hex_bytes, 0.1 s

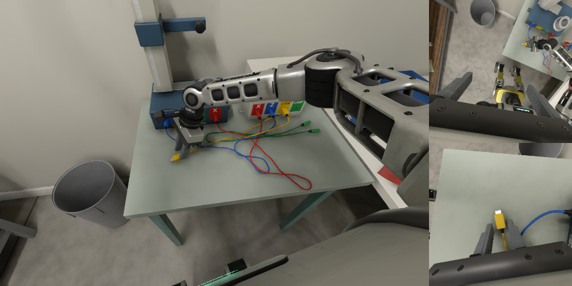R -111 486 345, -33 93 -19, -49 0 87, 29. L -278 -89 168, 0 100 0, 95 0 31, 110. Base. Head -18 52. Camera 518, 0 79 62, 100 0 0

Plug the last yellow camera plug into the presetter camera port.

8057FC83B800800800BD3800800800800800800000800800800800800
